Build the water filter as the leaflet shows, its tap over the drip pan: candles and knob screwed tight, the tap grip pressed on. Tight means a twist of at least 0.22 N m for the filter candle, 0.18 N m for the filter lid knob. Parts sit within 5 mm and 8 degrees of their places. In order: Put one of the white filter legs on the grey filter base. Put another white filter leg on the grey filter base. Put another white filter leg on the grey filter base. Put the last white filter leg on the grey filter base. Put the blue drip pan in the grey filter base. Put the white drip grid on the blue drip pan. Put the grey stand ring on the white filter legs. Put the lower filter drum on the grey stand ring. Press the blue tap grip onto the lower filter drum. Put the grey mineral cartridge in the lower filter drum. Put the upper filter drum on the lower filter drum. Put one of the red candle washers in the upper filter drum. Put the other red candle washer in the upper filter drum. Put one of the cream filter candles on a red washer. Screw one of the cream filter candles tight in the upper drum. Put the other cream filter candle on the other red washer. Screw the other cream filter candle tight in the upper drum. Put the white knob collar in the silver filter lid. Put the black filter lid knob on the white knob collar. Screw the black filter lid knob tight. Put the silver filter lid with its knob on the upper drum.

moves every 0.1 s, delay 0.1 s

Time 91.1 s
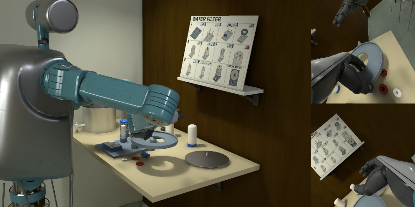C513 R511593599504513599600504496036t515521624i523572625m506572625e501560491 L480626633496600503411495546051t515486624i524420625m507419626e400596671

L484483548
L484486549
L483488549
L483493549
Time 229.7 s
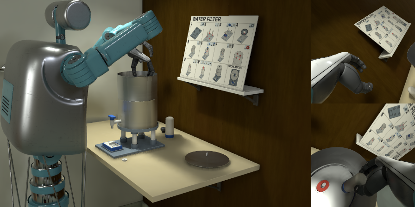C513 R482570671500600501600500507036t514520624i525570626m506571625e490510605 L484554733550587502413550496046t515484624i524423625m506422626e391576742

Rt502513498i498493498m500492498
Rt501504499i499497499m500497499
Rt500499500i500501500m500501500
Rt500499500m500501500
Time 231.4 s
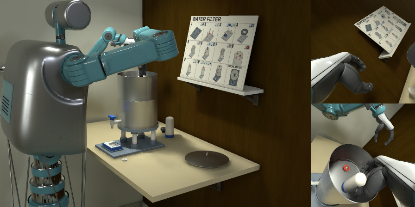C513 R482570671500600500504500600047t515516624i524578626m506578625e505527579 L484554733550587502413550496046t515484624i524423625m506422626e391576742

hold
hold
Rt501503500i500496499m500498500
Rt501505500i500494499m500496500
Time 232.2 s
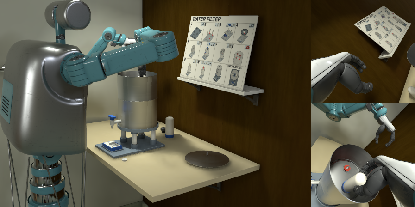C513 R482570671500600500502500600039t515519624i524572625m506574625e505527578 L484553733550587502413550496046t515484624i524423625m506422626e391576742

R500500500500521500500t500504500i500498500m500499500
R500500500499539500500t501513498i500493499m500497499
R499500500500548500500t501519496i499490498m500493497e486471522
R499500500500550500500t502518496i499490498m499491497
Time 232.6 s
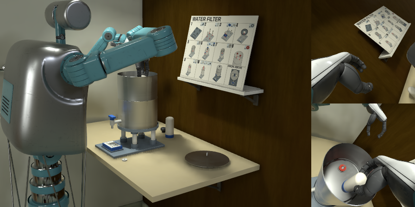C513 R482570671500600499539501592037t514520624i524572625m507573625e504523581 L484553733550587502413550496046t515484624i524423625m506422626e391576742

R500499500500550499500t503518496i499489498m499490497
R500499501500550499500
R500499501500551499500e475483543
R499499500500547500500i498490498
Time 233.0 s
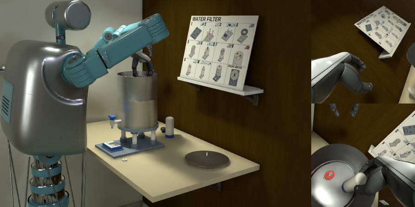C513 R482570671500600500591500542036t514521624i524571625m506572625e496513595 L484553733550587502413550496046t515484624i524423625m506422626e391576742

R499499500500530500500
hold
Rt503515497i499491498m500493498
Rt502512498i499493499m500494499
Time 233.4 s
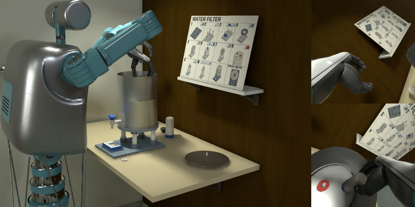C513 R482570671500600500600500507036t515521624i524571625m506572625e490510605 L484554733550587502413550496046t515484624i524423625m506422626e391576742

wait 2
R499499500i499492498
R499498500
hold
Rt502514497
Rt502516497i499491498m500492497
Rt502517496i499490498m500491497
Rt501509499i499495499m500496499
Rt500499500i499500500m500500501
Ri500501500m500501500
Rt500498500i500502500m500502500
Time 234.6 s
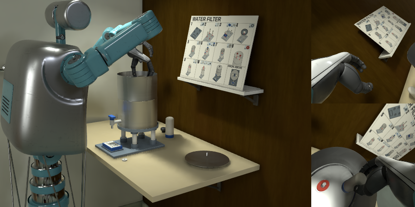C513 R482570672500600500600500507038t515519625i524573626m506573626e490510605 L484553733550587502413550496046t515484624i524423625m506422626e391576742

Rt500498500i500502500m500502499
Rt500497500i500502500m500502500
R500500500500490500500t500497500i500503500m500503500
R500501500500470500500
R500501500500455500500
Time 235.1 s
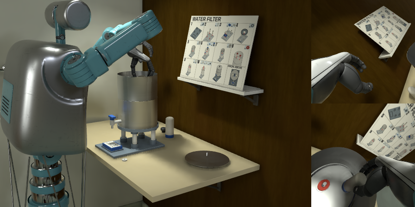C513 R482570672500600500599500512044t515517624i524576626m506576626e490510604 L484554733550587502413550496046t515484624i524423625m506422626e391576742

R501501499500450500500
R500500500500450500500e521518460
R500500500500450500500
R500500500500450500500
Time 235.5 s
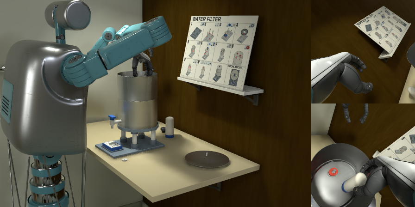C513 R482570671500600499568501573047t515516624i524577626m506578626e499516589 L484553733550587502413550496046t515484624i524423625m506422626e390576742

R501501499500450501500
R501500500501461501500
R501500501501480501500
hold
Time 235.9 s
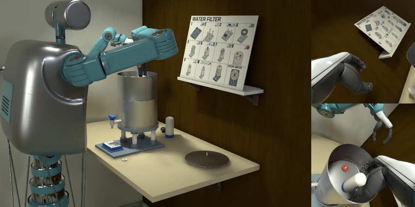C513 R482570671500600500507500600047t515516624i524577626m506578626e505526579 L484554733550587502413550496046t515484624i524423625m506422626e390576742

hold
hold
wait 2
R500501499
hold
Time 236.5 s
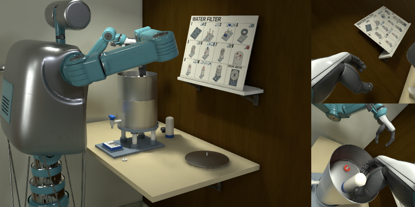C513 R482570672500600500502500600047t515516624i524577626m506578626e505527579 L484553733550587502413550496046t515484624i524423625m506422626e390576742

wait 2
Rt500506500i500494500m500494500
hold
Rt500506500i500494500m500494500
Rt500501500i500499500m500499500
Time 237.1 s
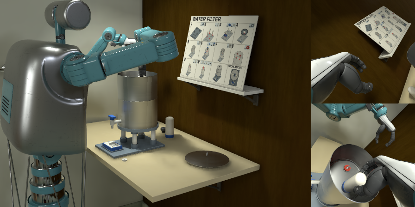C513 R482570671500600500502500600040t515519625i524573626m506574626e505527578 L484553733550587502413550496046t515484624i524423625m506422626e390576742

Rt501507499i500496499m500496498
R500500500500504500500t501515497i499493498m500493497
R500500500500521500500t502520496i499490498m500491497
R500500500500539500500e489473512
